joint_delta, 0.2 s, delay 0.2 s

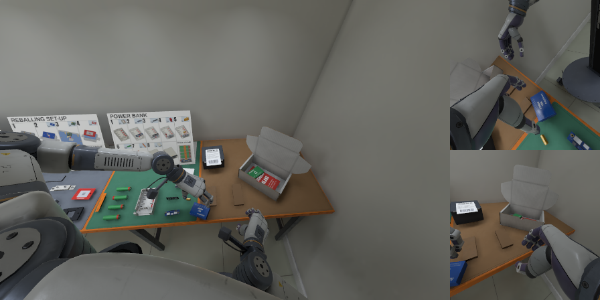R joints 4 20 -72 128 -41 -88 101, 338 23 102, 35 38 -86, 89 -42 17, 40, tips 15 20 124, 21 74 125, 4 74 125, -12 75 122, -27 77 109. L joints 76 73 -111 121 102 -36 -58, 352 227 100, 1 -1 -100, -4 100 -1, 92, tips 15 7 124, 24 -100 125, 6 -100 126, -10 -40 66, -21 -39 60. Torso joints 782. Base. Camera 124 32 692, 66 21 -72, 32 -95 1

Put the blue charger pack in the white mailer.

R500500500500501501500499t500500500m500500500r500500500l500500500 L500499500499501499500500t500499501i500500501m500500500r500500500l500500500 B501498498
